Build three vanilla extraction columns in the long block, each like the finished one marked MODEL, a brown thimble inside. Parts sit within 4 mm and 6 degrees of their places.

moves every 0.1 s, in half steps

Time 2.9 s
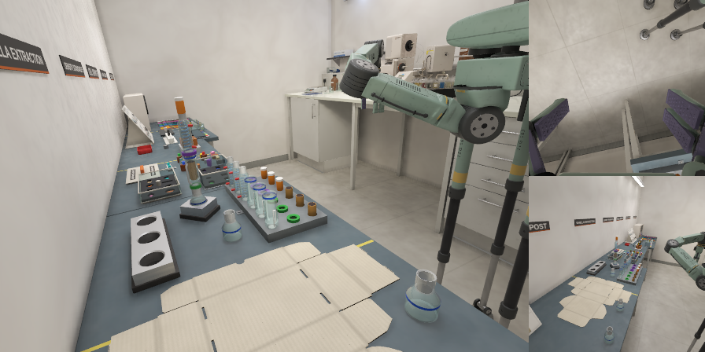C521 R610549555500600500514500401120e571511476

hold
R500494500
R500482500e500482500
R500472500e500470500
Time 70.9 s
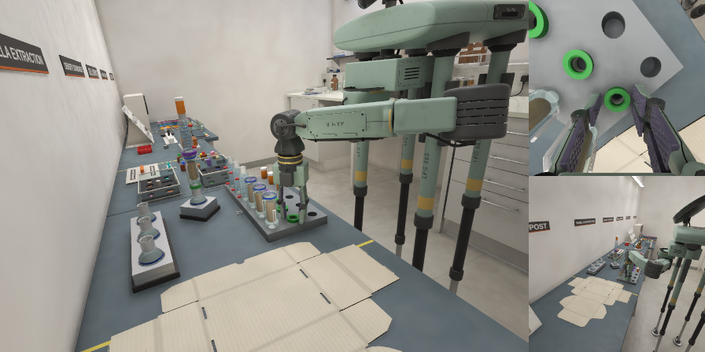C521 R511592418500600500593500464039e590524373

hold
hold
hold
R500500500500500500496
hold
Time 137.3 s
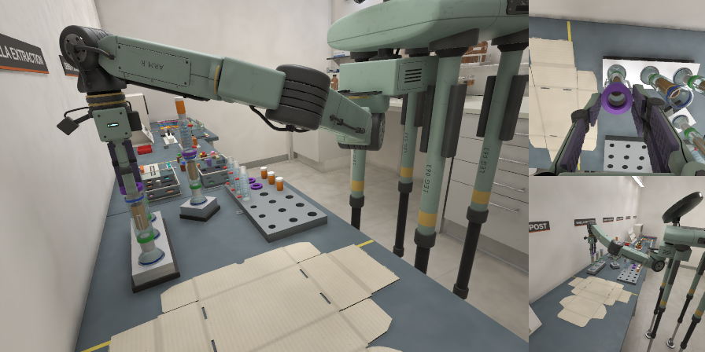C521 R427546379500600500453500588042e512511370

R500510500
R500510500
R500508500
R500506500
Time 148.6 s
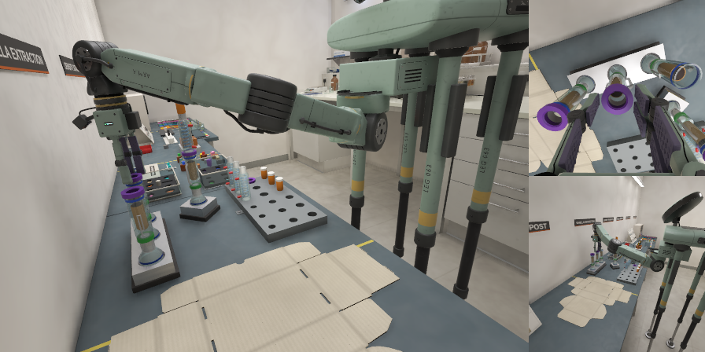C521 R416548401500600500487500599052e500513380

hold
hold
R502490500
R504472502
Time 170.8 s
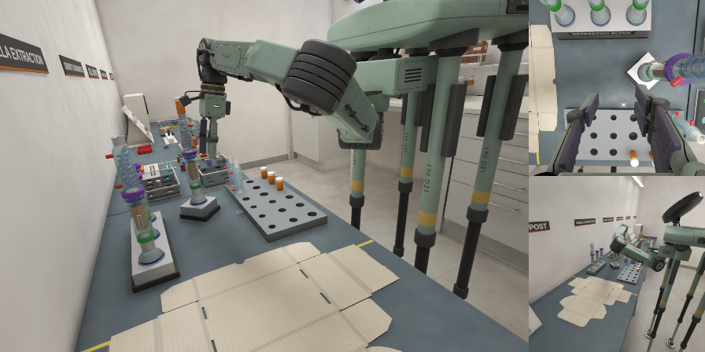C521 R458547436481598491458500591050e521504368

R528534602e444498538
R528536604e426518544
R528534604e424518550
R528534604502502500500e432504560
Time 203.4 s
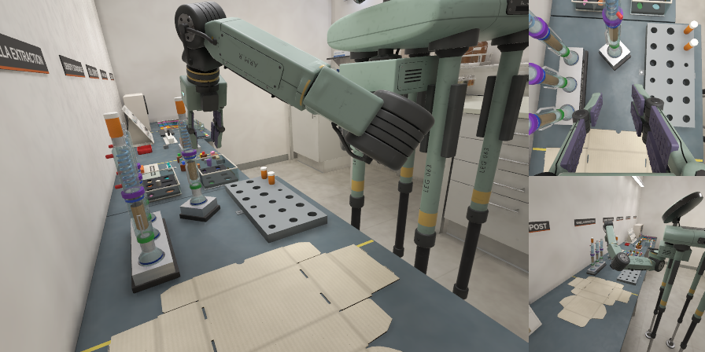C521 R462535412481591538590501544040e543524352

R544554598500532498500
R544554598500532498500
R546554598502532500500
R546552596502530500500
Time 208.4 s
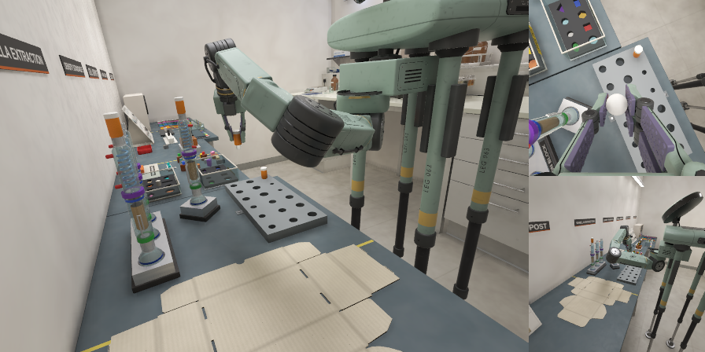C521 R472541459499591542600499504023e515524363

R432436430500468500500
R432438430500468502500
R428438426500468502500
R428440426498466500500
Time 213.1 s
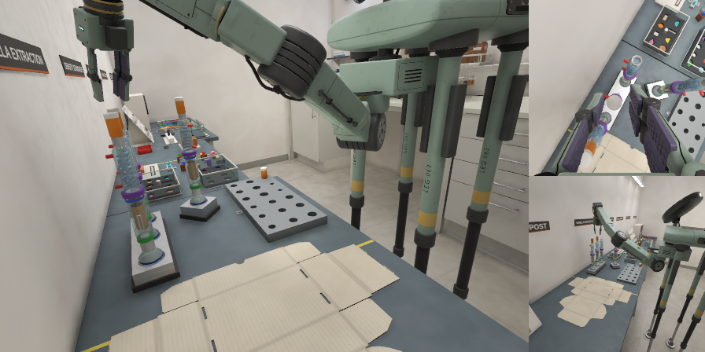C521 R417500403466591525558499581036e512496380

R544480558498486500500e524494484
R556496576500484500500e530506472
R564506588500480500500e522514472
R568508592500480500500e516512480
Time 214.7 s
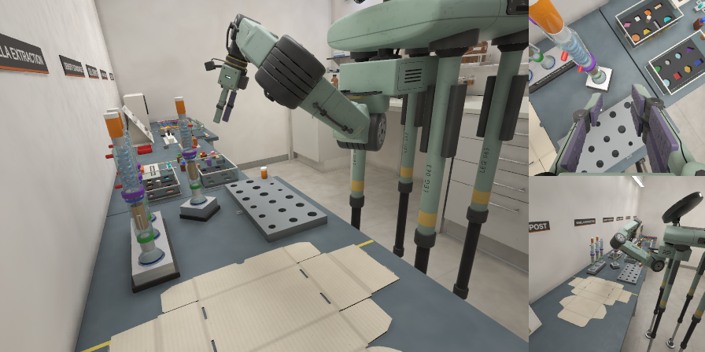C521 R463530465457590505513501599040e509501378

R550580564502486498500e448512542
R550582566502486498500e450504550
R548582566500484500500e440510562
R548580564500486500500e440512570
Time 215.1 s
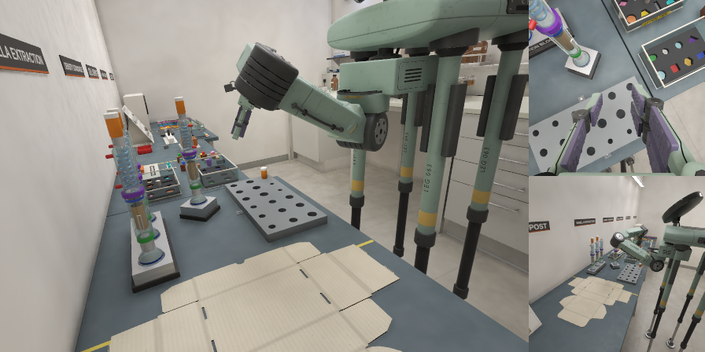C521 R473547478457590501502500600040e498503388

R548582566502486500500e444508580
R548580564502486500500e440520588
R550580564500486498500e440526598
R548578564500486498500e452514604
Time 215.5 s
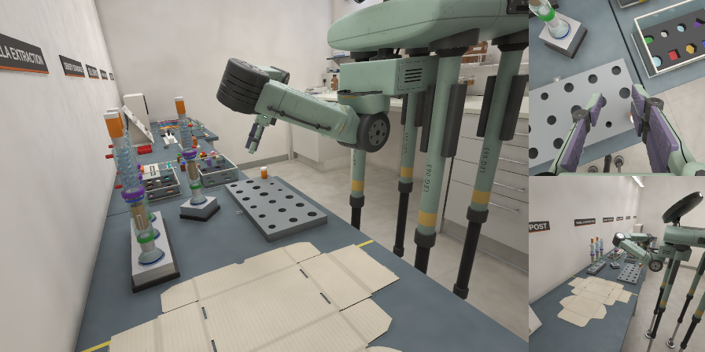C521 R483564492458591496492500600040e486506407

R542570556500486500500e466504596
R532552542502490500500
R520532526
R510514512
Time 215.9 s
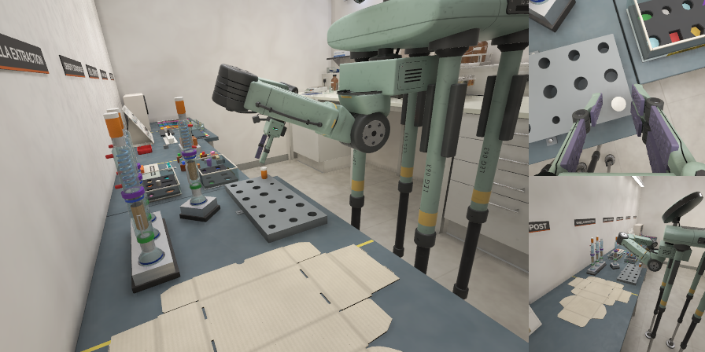C521 R490575501458590493485500599040e481507423

hold
R500500500500500500500
hold
hold
R500518498
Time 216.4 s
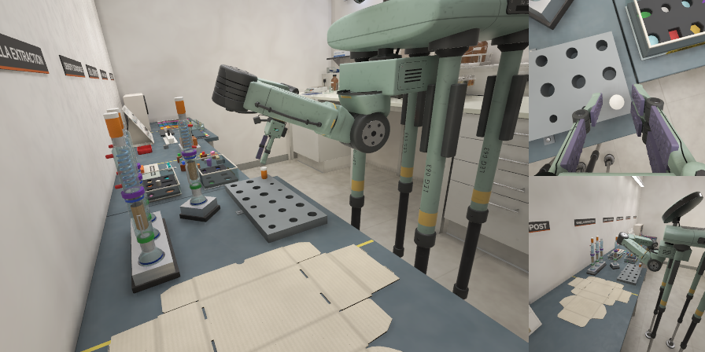C521 R491576502458590493485500599040e480507424

R498538498
R500552500
R500554500
R500544500
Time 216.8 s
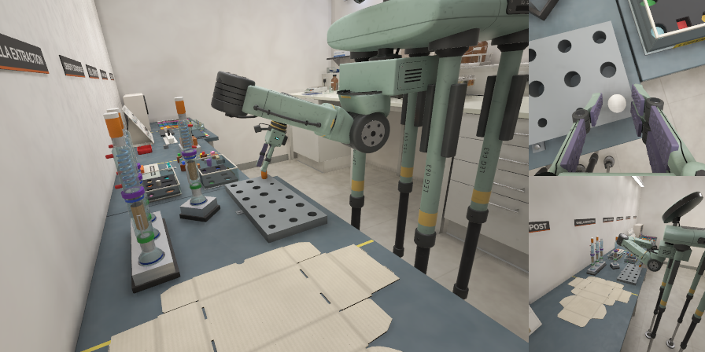C521 R491585501458591493485500599040e479511426

R500530500
R502516500
hold
hold
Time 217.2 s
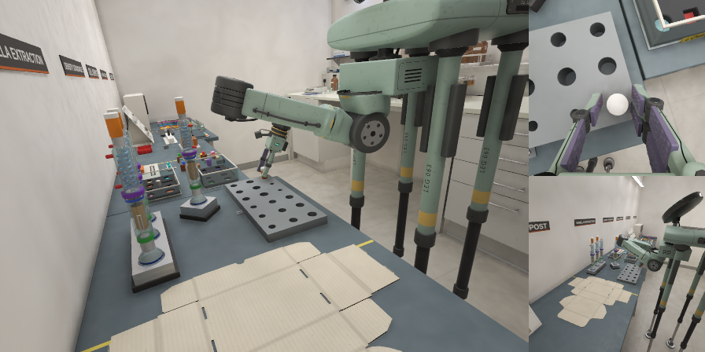C521 R491589501458590493485500599040e478513426

R500500500500500500480
hold
hold
hold
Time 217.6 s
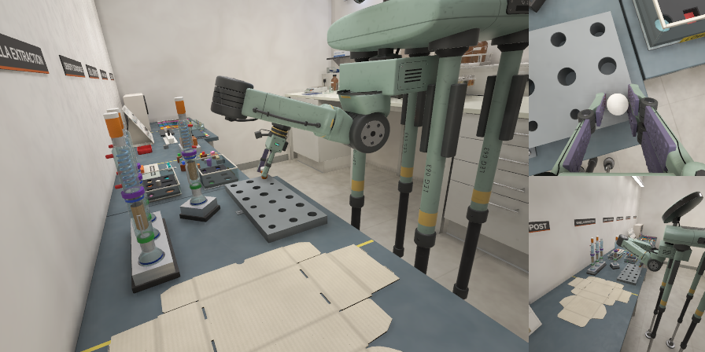C521 R491589501458590493485500599026e478513426

hold
hold
hold
hold
R500478500
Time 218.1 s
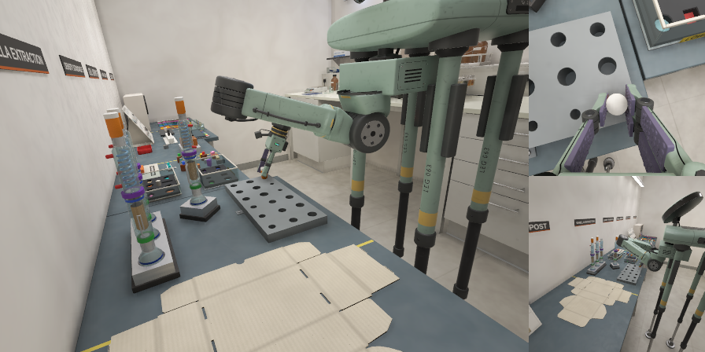C521 R491589501458590493485500599023e478513426

R500452500
R498426500
R492412498
R474412492
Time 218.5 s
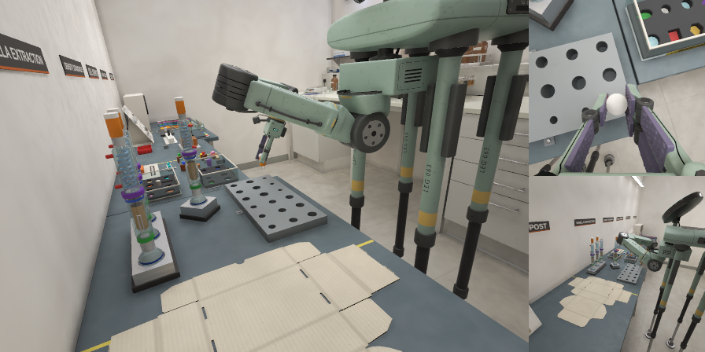C521 R490573501458591494485500599023e481507423

R452424486e516486456
R424442478
R406458472
R400462468
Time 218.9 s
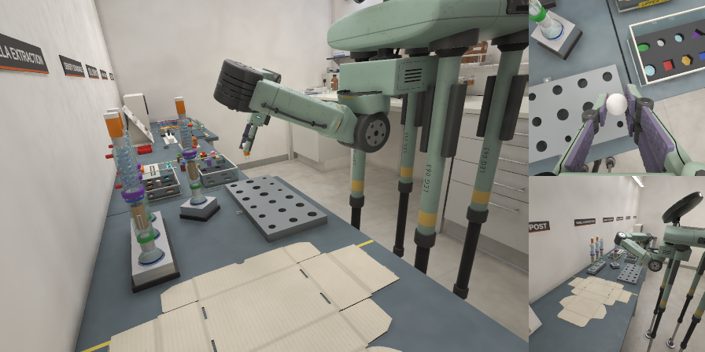C521 R474562496459591494485500599023e484506412

R404454466
R410442464
R416434460e516498466
R420428456
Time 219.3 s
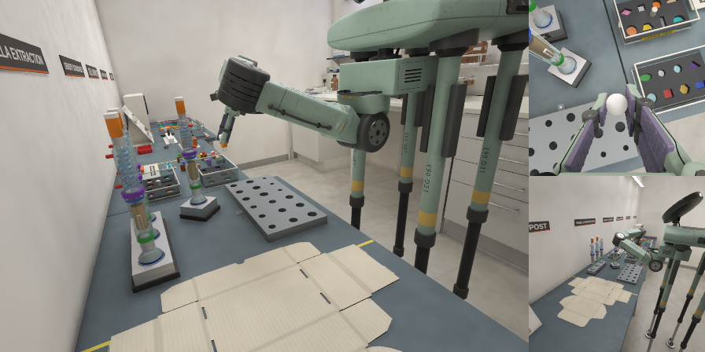C521 R457551490458591493485500599023e487505404

R426430456
R428428452
R428428450
R430428446
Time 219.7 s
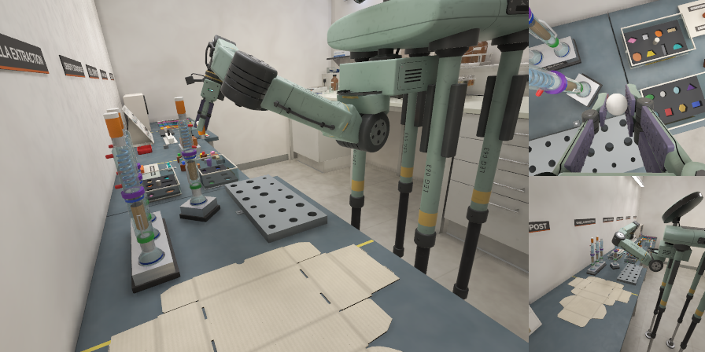C521 R440535478458591494485500599023e491503399

R434430444
R438428440
R438430436
R442438428e510492492
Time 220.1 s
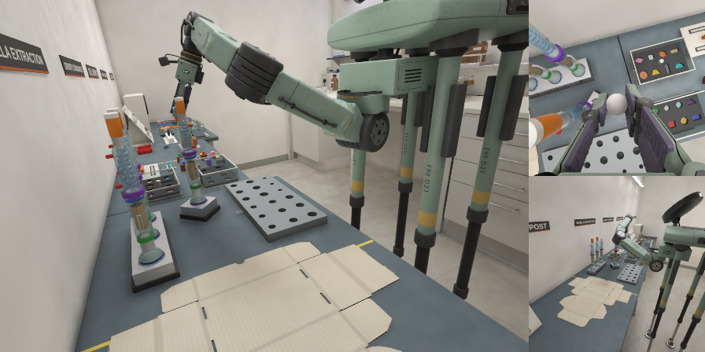C521 R427520466458591494485500599023e494500397

R442444420
R442450414
R444456412
R448460408500498500500
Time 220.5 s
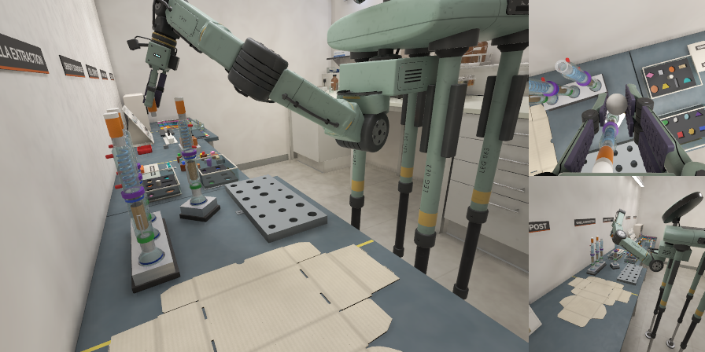C521 R416510448458591494485500599023e496499395

R452462406
R458464406
R462468408
R472482428
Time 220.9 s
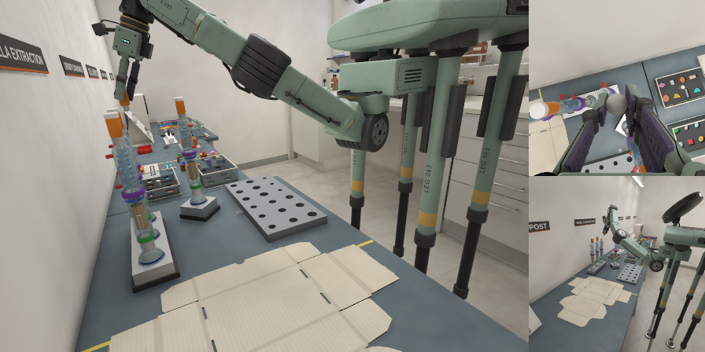C521 R407503429459591494484500599023e498497395

R480502450
R488524474
R496536490
R500528498
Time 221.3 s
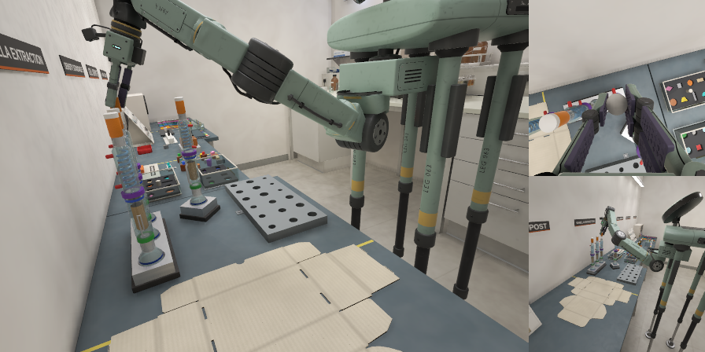C521 R405508424459591494484500599023e498499392

hold
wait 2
R500500502
hold
R500504500
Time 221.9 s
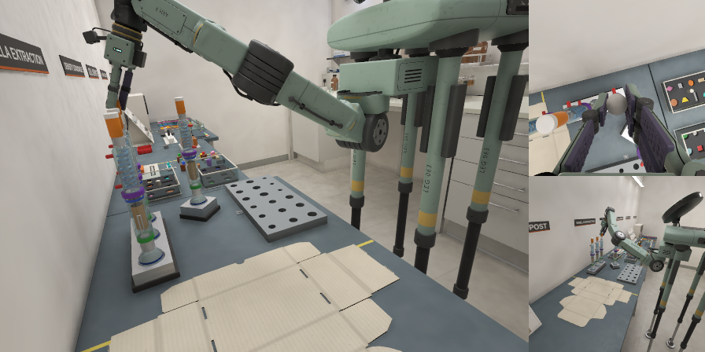C521 R405509424458591493484500599023e498500391

R500508500
R500512500
R500512500
R500510500
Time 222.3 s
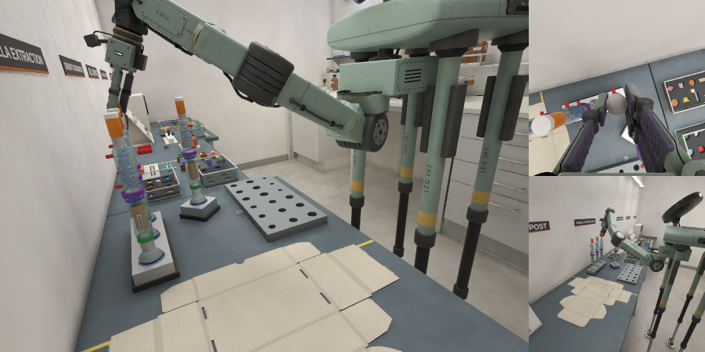C521 R405511424458591493484500599023e499501390

R500510500
R500510500
R500512500
R500510500
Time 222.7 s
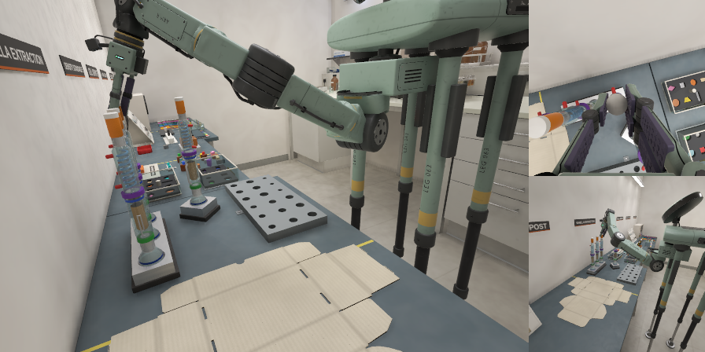C521 R405513424458591493484500599023e499502389

R500510500
R500506500
hold
hold
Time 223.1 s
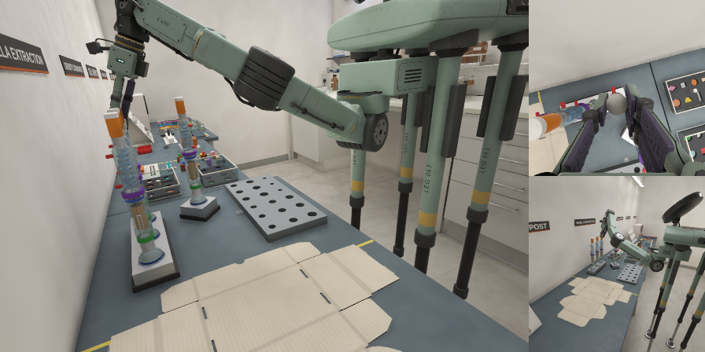C521 R405514424458591493484500599023e499503388

R500500500500500500512
hold
hold
hold
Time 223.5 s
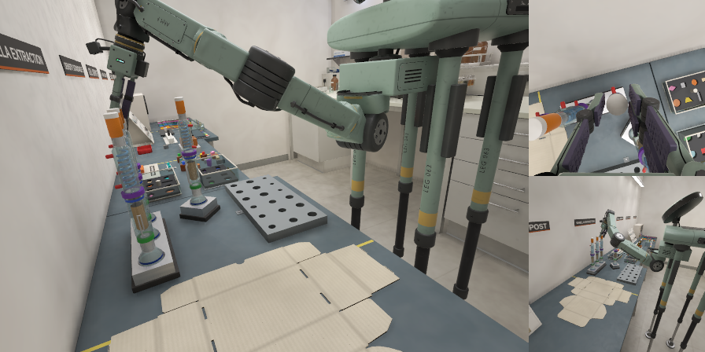C521 R405514424458591493484500599035e499503388

hold
hold
R510498502
R530494504e512504482
R558488508
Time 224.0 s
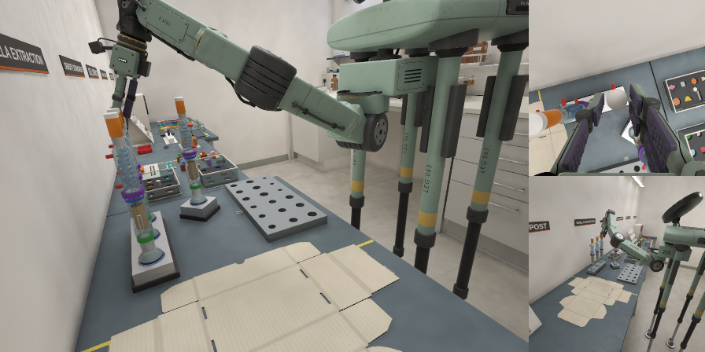C521 R408514424458591493484500599035e500503386

R582484510
R590484500500500500529
R584486476
R576490450
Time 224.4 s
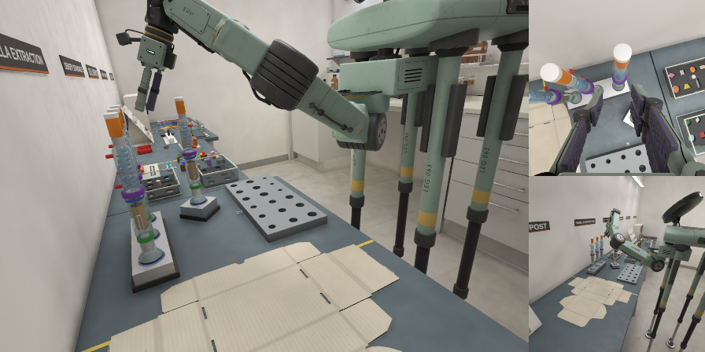C521 R425510424457590493484500599042e509502377

R572494428
R564494426e556520450
R550496440
R530498464
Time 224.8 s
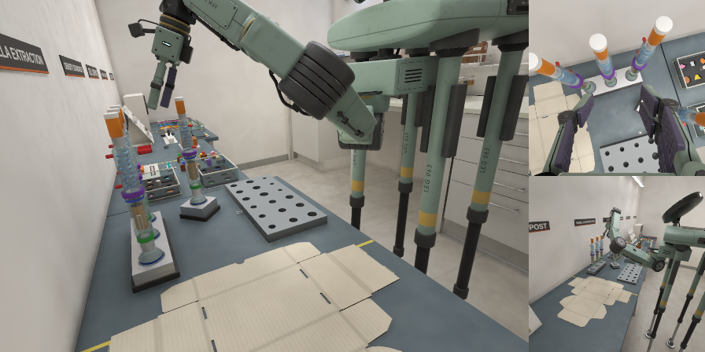C521 R438509410457590494484500599064e521505367

R514500484
R504500496
hold
hold
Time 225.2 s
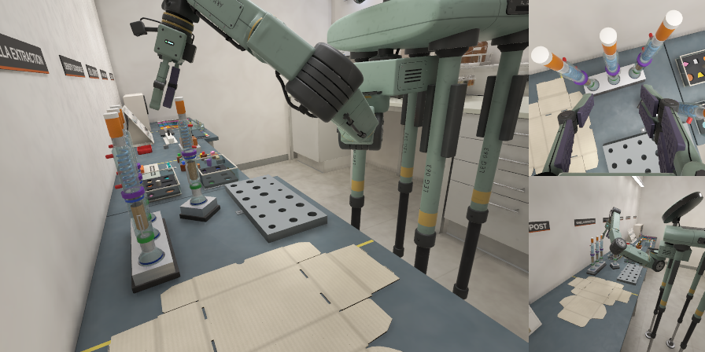C521 R439509408458590493484500599064e523506366

hold
hold
hold
hold
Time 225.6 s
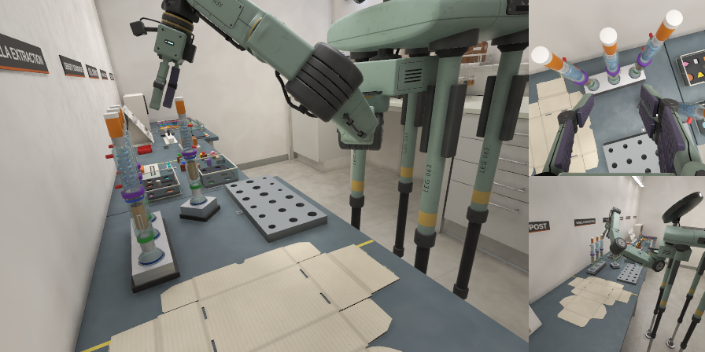C521 R439509408458591493484500599064e523506366

hold
hold
hold
hold
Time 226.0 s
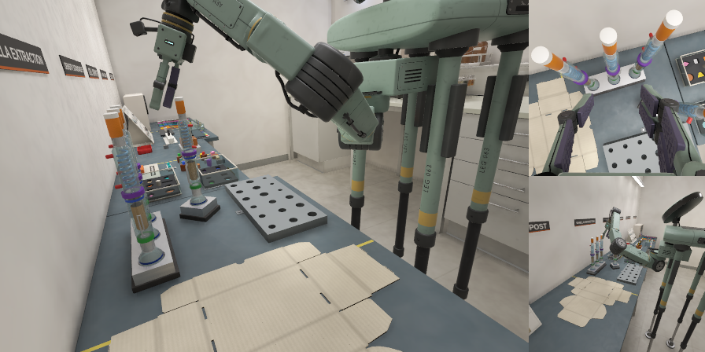C521 R439509408458591493484500599064e522506366

done
